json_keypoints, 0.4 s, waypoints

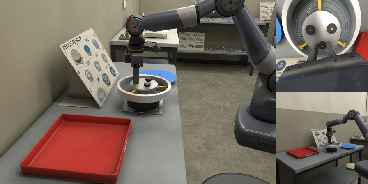R 597 185 118, 0 0 -100, -52 85 0, 31. Camera 216 1001 479, 37 -83 -42, -91 -42 1
{"arm": {"points": [597.4, 185.0, 237.8, 610.1, 163.2, 117.8, 583.5, 206.5, 117.8]}}

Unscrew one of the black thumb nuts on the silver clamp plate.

{"arm": {"points": [597.2, 185.8, 237.9, 606.3, 182.7, 117.9, 586.9, 187.6, 118.0]}}
